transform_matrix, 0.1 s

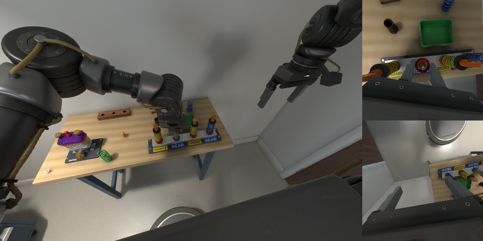R 375 -416 304, 0 0 -100, 0 100 0, 110. L 489 -82 112, 37 -13 -92, -34 -94 0, 37. Base. Camera 127 -19 583, 64 -16 -75, -23 -97 0
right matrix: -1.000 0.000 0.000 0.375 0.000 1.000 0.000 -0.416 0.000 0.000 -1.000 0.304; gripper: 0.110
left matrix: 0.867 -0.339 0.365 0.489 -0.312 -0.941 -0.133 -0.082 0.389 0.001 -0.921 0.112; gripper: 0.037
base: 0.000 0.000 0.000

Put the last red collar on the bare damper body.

left matrix: 0.866 -0.339 0.366 0.489 -0.312 -0.941 -0.134 -0.081 0.390 0.002 -0.921 0.080; gripper: 0.000
